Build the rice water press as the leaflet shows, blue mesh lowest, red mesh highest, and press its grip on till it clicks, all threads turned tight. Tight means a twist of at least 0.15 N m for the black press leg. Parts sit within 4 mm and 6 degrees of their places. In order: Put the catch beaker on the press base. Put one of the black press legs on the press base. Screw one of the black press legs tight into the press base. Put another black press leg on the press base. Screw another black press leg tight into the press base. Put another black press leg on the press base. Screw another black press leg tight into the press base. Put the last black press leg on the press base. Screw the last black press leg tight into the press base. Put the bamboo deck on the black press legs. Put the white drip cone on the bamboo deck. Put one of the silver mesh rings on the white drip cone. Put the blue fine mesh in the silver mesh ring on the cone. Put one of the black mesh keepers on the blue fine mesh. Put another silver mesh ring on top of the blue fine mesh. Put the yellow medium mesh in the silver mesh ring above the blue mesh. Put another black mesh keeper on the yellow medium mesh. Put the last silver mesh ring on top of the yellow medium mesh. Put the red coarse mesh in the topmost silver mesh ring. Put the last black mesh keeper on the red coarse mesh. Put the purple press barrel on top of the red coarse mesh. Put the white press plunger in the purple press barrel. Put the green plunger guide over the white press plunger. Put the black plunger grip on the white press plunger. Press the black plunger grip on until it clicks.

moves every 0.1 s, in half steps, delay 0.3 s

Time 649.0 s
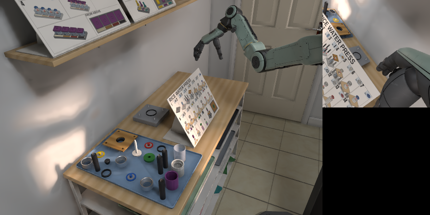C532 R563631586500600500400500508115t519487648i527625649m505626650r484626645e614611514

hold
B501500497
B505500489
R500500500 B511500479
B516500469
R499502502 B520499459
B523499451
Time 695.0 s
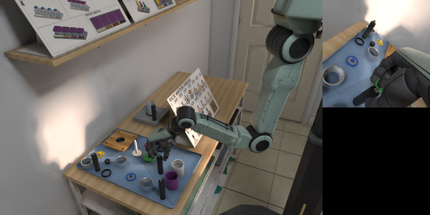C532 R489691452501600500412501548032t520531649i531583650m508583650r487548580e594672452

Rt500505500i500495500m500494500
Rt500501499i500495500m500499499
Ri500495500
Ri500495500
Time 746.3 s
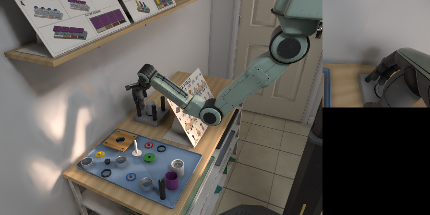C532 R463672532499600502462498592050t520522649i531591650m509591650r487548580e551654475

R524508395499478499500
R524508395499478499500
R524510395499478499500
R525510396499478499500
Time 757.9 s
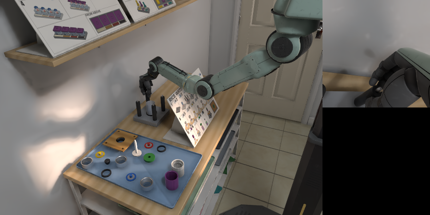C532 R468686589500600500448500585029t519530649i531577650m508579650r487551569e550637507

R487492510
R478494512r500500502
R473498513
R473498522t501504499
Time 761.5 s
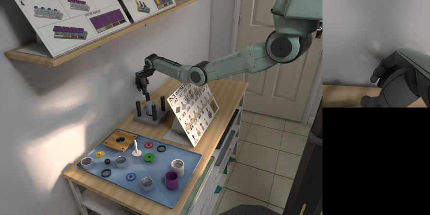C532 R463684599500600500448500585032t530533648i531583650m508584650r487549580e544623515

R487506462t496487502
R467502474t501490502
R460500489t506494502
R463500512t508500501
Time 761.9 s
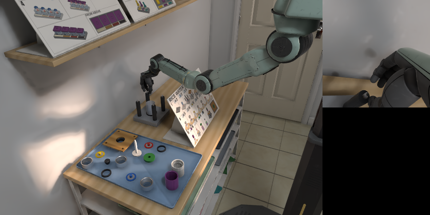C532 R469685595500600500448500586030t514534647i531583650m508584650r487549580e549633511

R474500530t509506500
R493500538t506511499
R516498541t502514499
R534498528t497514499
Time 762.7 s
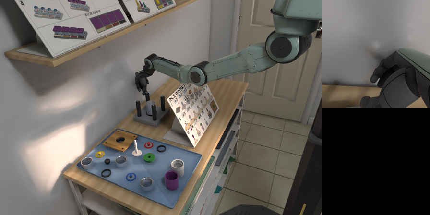C532 R462684598500600500448500586032t530532648i531583650m508584650r487549580e544623515

R479510447t499495500
R477510464t502496501
R491504486
Rt502499500
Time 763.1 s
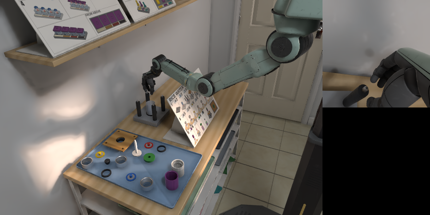C532 R471685594499600500448500585032t517533648i531583650m508584650r487549580e551636509

hold
R500500503t501500500
R492496509
R485490513
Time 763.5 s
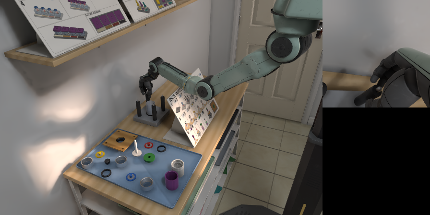C532 R468686589500600500448500585036t519529649i531583650m508584650r487549580e550637506

R479490513
R473498513
R473498522
R478498531t501507499
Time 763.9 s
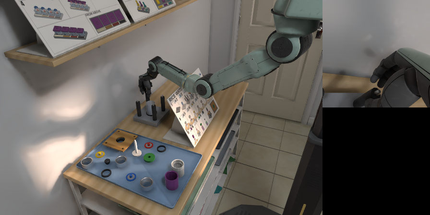C532 R467685591500600500448500585036t519528649i531583650m508584650r487549580e548635508

R495498540t499510499
R516500541t496511498
R536500526t493509498
R545500511t490503499
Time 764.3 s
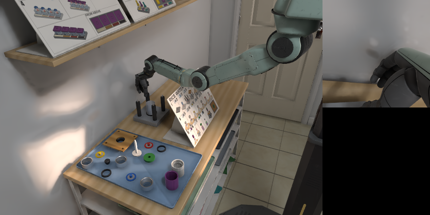C532 R461685594500600499448501585043t523521650i531583650m508584650r487549580e543626512

R539504488t492497500
R524502470t496495501
R502502463t501495501
R483502466t503495501
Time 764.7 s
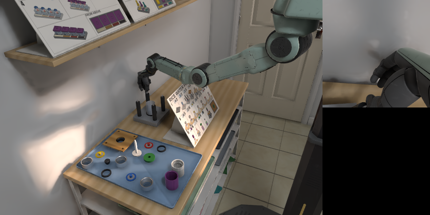C532 R466685600500600500448500586029t520536647i531583650m508584650r487549580e546626514

R469500478t505496501
R462498493t507499501
R463498512t508503500
R469500523t507508500
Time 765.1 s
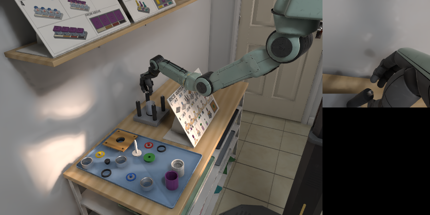C532 R468685593500600500448500585036t514528648i531583650m508584650r487549580e549634509

R479498507t503510499
R491498483t500509499
R521504473t498503499
R552506478t497499500
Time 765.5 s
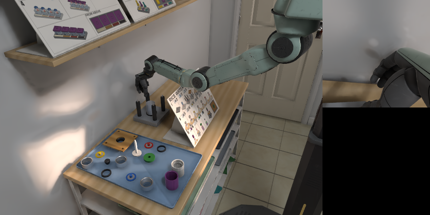C532 R461685593500600500448500585041t523523649i531583650m508584650r487549580e543626512

R554508488t497498500
R528506497
hold
R500502500
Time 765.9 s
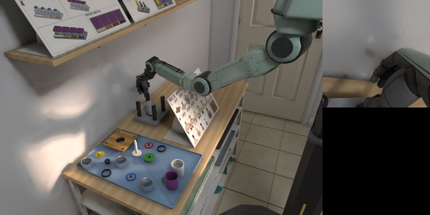C532 R465686589500600500448500585034t521530648i531583650m508584650r487549580e548635507

hold
R500498500500488500500t500502500i500497500m500497500
R500500500500464500500t500504500i500496500m500495500
R501500501500446500500i500496500
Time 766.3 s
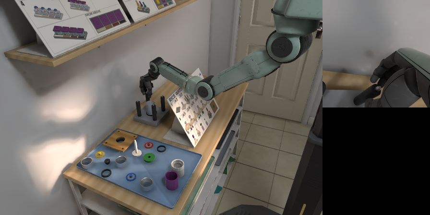C532 R469687589500600500448500585035t520529648i531583650m508584650r487549580e550638506

R501500501500438500500t499504500i500496500m500495500
R500500500499438501500t499503500i500496500m500495500
R499498501499438501500t500503500i500496500m500495500
R501498501499440501500t500504500i500495500m500499500
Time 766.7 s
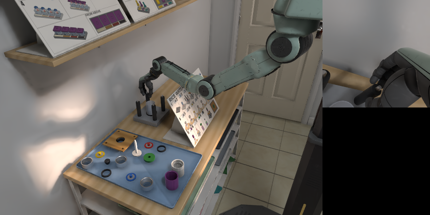C532 R469687589501600500429500571028t520532648i531580650m508580650r487549580e552637509

R500498500499452501500i500495500m500501500
R500500500499476501500t500504500i500495500
R499502499t500504499i500498499m500497499
R499502499500500500500t501514496i499495498m500492497r500500497
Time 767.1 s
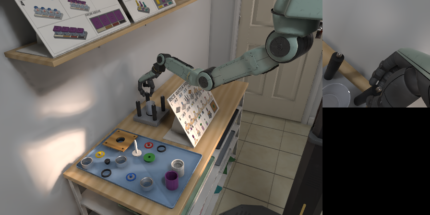C532 R469687589501600500405500530020t519536648i531575650m508575650r487549580e553629518

R500500500500510500500t502519494i498493497m499490496r500500496
R499500501500534500500
R499500501500554500500t502520493i498491497m499490496r500500497
R499500499500560500500t502523492i498489497m500489496r500500497
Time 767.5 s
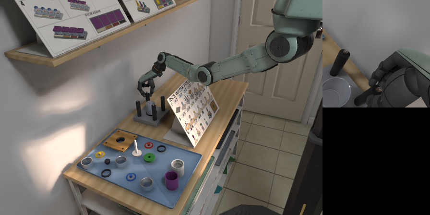C532 R469687589500600500402500520017t519537648i531572650m508575650r487549579e552626520

R499500501501560499500t503526491i498488496m500487495r500500497
R499500501501560499500r500500497
R500500500501560499500r500501497
R500500500501562499500r500501497
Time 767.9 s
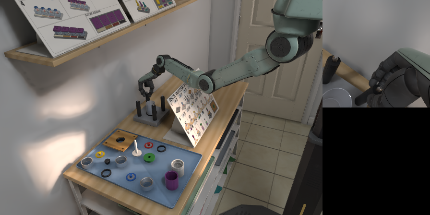C532 R469687589500600499414500552015t519539648i530572650m508574649r487549575e553634513

R500500500501562499500
R500500500501558499500r500501497
R501500501500538500500
hold
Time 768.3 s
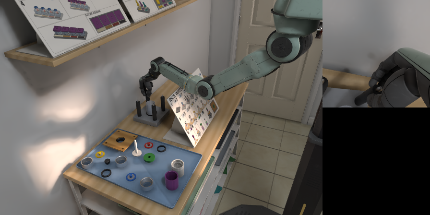C532 R468687589500600500447500585015t519539648i530571650m508574649r487550571e550637507

Rr500501499
hold
R503500500501502499500
R503500500500522500500
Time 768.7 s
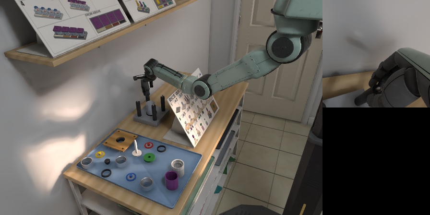C532 R468687589500600500473500596015t519539648i530572650m508574649r487550568e546635505

R503500500500544500500
R501500499499554499500
R501500499499550499500
R503500500500528500500
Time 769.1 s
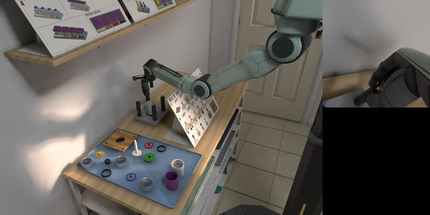C532 R468687589500600500480500598015t520539648i530572650m508574649r487551567e545634505

hold
hold
R503498500499500499500t501517495i499492498m500491497
Rt500504499i500498499m500498499
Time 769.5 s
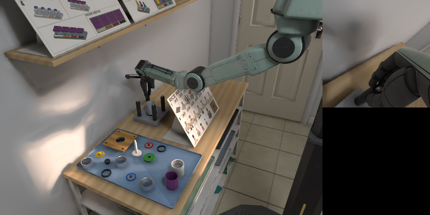C532 R468687589499600500513500599015t520539648i530572650m508574649r487551567e537625506

Rt500499500i500501500m500501500
hold
Rt500499500i499501500m500501500
R501498499500494500500
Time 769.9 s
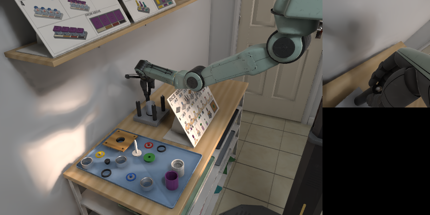C532 R468687589500600500513500599016t520538648i531572650m508574650r487551567e537624506

R501498499500476500500t499497500i500503500m500503500
R500500500500456500500t499493500i500508500m500507500r500498504
R500500500500444500500t499492500i500511499m500508500r500497507
R500498500500442500500t500495500i500507500m500505500r500497508
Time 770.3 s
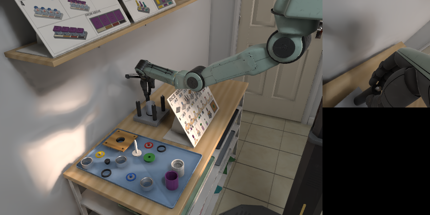C532 R468687589500600500512500599020t520536649i530575650m508576650r487551567e537625506

R500500500499440501500i500502500r500499507
R499500499499438501500r500500505
R500500500500440503500
R500498503500440503500r500500502
